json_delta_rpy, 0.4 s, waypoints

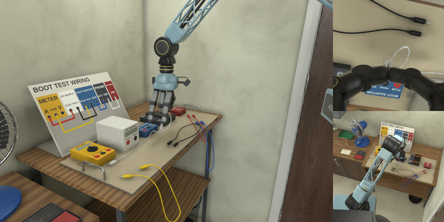R 692 -318 129, -1 1 -100, 13 99 0, 0, tips 0 -12 159, 30 101 173, 0 7 161, -30 100 174. Base. Camera 449 605 452, 24 -92 -32, -97 -26 0

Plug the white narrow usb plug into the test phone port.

{"arm": {"position": {"x": -0.1, "y": 0.4, "z": -0.1}, "rotation": {"roll": 0.0, "pitch": 0.0, "yaw": -0.3}, "thumb": {"thumb_x": 0.0, "thumb_y": 4.1, "thumb_z": -2.6}, "index": {"index_x": 0.0, "index_y": -0.3, "index_z": 0.2}, "middle": {"middle_x": 0.0, "middle_y": -7.8, "middle_z": -4.6}, "ring": {"ring_x": 0.0, "ring_y": -0.1, "ring_z": 0.1}}, "base": {"forward": -0.1, "left": 0.0, "turn_left": 0.0}}
